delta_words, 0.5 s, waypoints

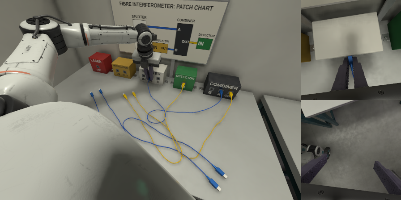R 534 221 -315, 0 100 0, 71 0 -71, 128. L -3 399 579, 10 95 29, 95 0 -32, 11. Base. Head 45 45. Camera 455, 0 71 71, 100 0 0

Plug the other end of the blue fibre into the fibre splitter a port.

R down 1 L up 1 near 2 tipaway 0 open 16 B499500500
